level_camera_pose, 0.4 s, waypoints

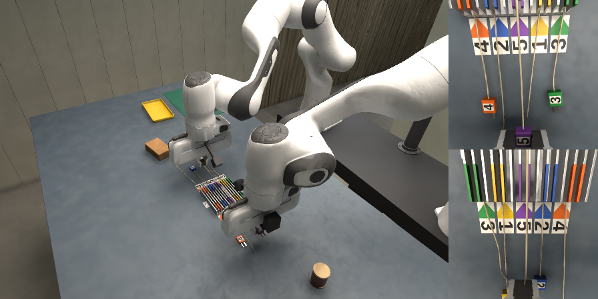R -66 602 729, 0 100 0, -85 0 -52, 0. L 89 598 473, 0 100 0, 87 0 49, 15. Camera 642, 0 60 80, 100 0 0
R483651432500600500415500448000 L522650368500600500587500549015

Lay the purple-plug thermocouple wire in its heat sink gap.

R484654433500600500415500448000 L523654368500600500587500550000
